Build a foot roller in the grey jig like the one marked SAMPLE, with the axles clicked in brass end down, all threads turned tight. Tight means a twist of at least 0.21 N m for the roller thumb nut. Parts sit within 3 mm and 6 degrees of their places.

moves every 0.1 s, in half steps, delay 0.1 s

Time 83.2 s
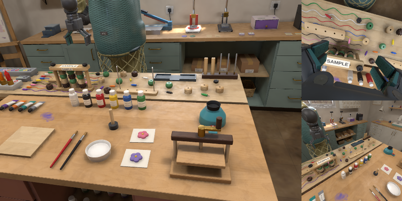C530 R389589584500600500597500474112e351460673

hold
B500500502
B500500506
B501500512
B501500519
B501500526
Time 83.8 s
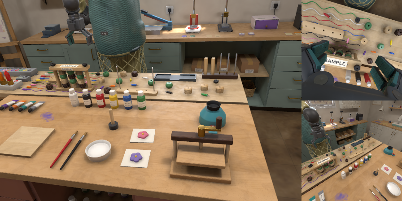C530 R392589583500600500597500475112e352460672

R502500500 B501500531
B502500537
R502500500 B502500543
B502500548
R504500500 B502500553
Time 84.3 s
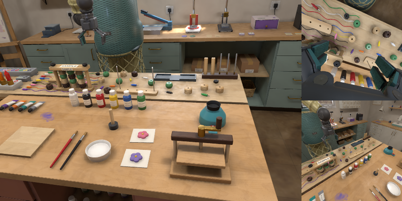C530 R414589580500600500599500490112e361460663

B502500558
B503500563
B503500567
B503500571
B503500574
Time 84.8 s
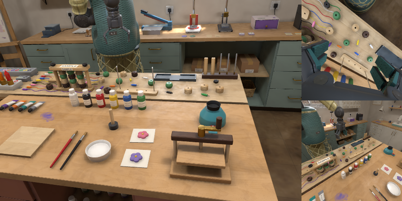C530 R451589583500600501599500513112e380460652

B503500577
R502500500 B504500580
B504500582
B504500583
B504500585
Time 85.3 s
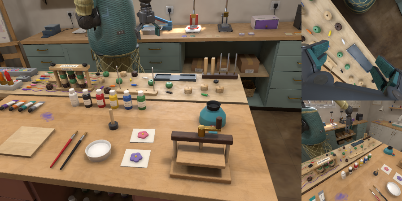C530 R496589598500600501591500541112e407460643

R500498502 B504500586
B503500586
B503500586
B504500585
B504500584
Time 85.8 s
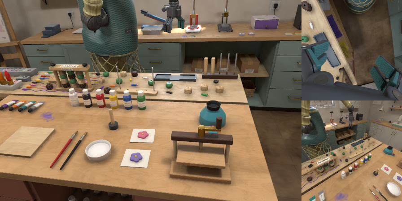C530 R537589629500600500573500568112e438460643

B504500582
B504500580
B504500578
B503500575
B503500571
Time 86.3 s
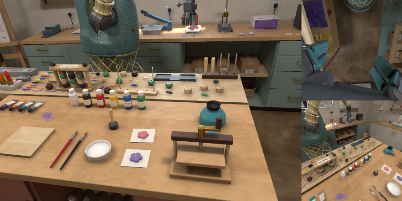C530 R564589668500600500549500587112e466460652

B503500567
B503500564
B503500559
B503500554
R498500498 B502500549
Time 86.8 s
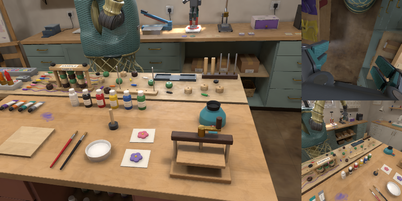C530 R577589704500600500527500596112e486460666

B502500544
B502500538
B502500532
B501500527
R500498498 B501500521
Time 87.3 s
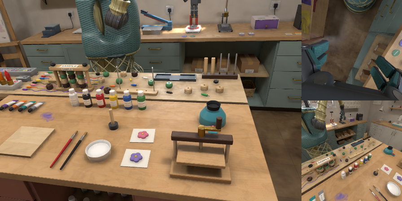C530 R580589726500600500513500599112e497460676

B501500514
R500500498 B500500507
B501500502
B507500500
B516500500
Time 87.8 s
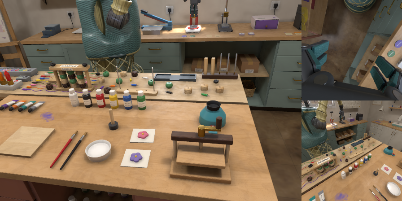C530 R581589733500600500509500600112e500460680

B524500500
B532500500
B540500501
B547500501
B554500501
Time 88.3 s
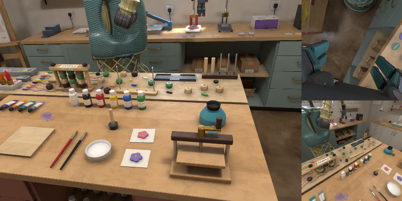C530 R597589731500600500509500600112e514460678

B559500500
B563500500
B567500500
B569500500
B570500500
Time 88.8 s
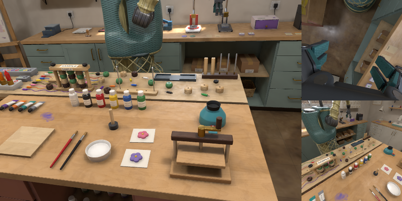C530 R627589728500600500509500600112e546460675

B570500500
B569500500
B567500499
B564500499
B559500500
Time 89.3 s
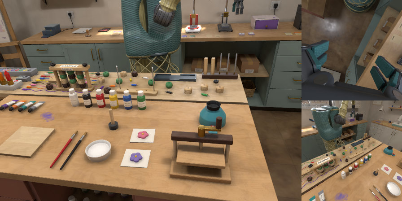C530 R668589724500600500509500600112e584460672

R498498500 B554500500
B548500500
B541500500
B533500500
B524500499
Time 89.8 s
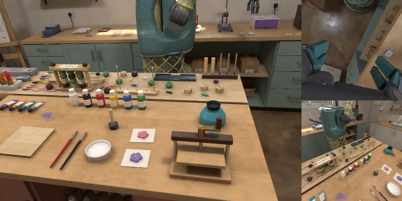C530 R693589722499600500509500600112e611460669

B516500500
B508500500
B502500497
B500500491
B500500483
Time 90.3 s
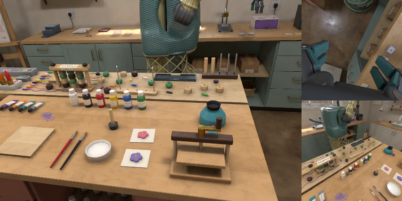C530 R700589721499600500509500600112e619460668

B500500476
R500500498 B501500469
B501500463
R498500498 B502500457
B502500451
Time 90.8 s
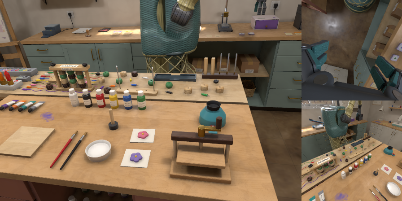C530 R700589706500600500519500598112e614460661

R500500498 B502500445
B502500440
B503500435
B503500431
B503500427
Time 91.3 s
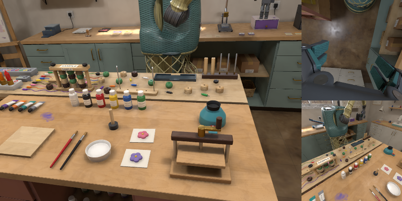C530 R694589672500600500539500592112e601460647

B503500423
R498498500 B504500421
B504500419
B504500416
B503500415
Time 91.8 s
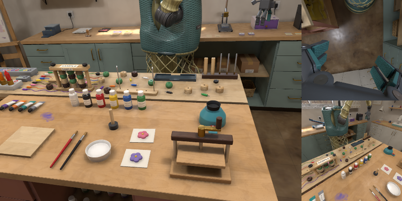C530 R675589630500600501564500577112e578460632

B503500415
B504500416
R500500500 B504500416
B504500417
B504500420
